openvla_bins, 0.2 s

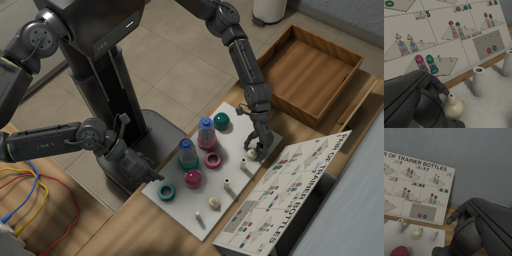R -98 116 941, 51 30 81, 55 61 -57, 28, tips 13 11 104, 13 67 105, 5 37 63, -8 34 56, -18 33 50. L 208 84 1165, -34 74 58, -64 -63 44, 33, tips 13 -8 104, 13 -71 105, 5 -37 63, -8 -34 56, -18 -33 50. Base. Camera 1074, -6 -52 -85

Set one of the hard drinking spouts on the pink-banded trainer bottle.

128 128 128 128 128 128 90 128 128 128 128 128 128 128 128 128 128 128 128 128 128 128 128 128 128 128 128 128 85 128 126 128 128 131 128 128 128 128 128 128 128 128 128 128 128 128 128
